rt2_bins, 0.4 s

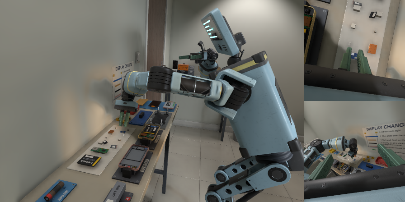R 416 -36 368, 50 86 -7, 85 -51 -11, 110. L 543 426 45, -15 46 -88, 95 30 0, 16. Base. Camera -43 1112 459, 50 -81 -30, -85 -53 4

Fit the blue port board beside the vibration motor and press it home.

0 128 128 128 128 128 128 0 129 128 118 127 128 128 218 128 128 128
